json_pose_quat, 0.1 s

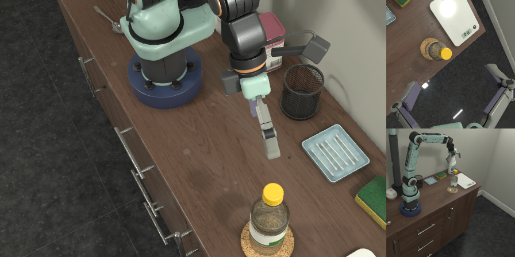R 407 -11 1134, 42 -1 -91, 85 -33 40, 92. Camera 691 -229 1714, -50 20 -84, 47 88 -7
{"arm": {"position": [0.407, -0.011, 1.134], "rotation": [0.130, 0.795, 0.566, 0.174], "gripper": 0.092}}

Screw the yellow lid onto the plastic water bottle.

{"done": true}
